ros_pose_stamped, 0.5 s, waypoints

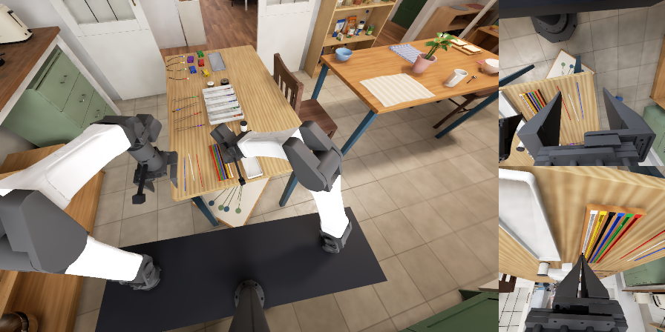R 458 2 58, 59 15 -79, -17 98 5, 2. L 312 236 161, 2 2 -100, -3 100 2, 75. Camera 22 -12 692, 52 -9 -85, -17 -99 0
right_pose: {position: {x: 0.4583, y: 0.0022, z: 0.0578}, orientation: {x: -0.074, y: 0.944, z: 0.053, w: 0.317}}
right_gripper: {position: 0.0016}
left_pose: {position: {x: 0.3119, y: 0.2362, z: 0.1614}, orientation: {x: -0.014, y: 1.000, z: 0.011, w: 0.011}}
left_gripper: {position: 0.0750}

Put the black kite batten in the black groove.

right_pose: {position: {x: 0.4540, y: 0.0371, z: 0.0394}, orientation: {x: -0.072, y: 0.953, z: 0.035, w: 0.291}}
right_gripper: {position: 0.0000}
left_pose: {position: {x: 0.3119, y: 0.2363, z: 0.1614}, orientation: {x: -0.013, y: 1.000, z: 0.011, w: 0.011}}
